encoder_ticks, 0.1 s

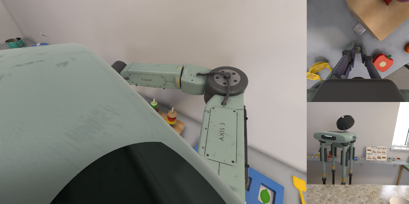R joints -29 103 -97 99 -81 87 -29, 366 497 23, 11 -5 -99, -42 -91 0, 16. Torso joints 618. Base. Camera 202 68 550, 40 59 -70, 83 -56 0
1723,3223,942,3171,1124,3041,1716,16,618,0,0,2048

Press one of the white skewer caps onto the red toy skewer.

1725,3233,953,3169,1135,3050,1713,0,618,0,0,2048
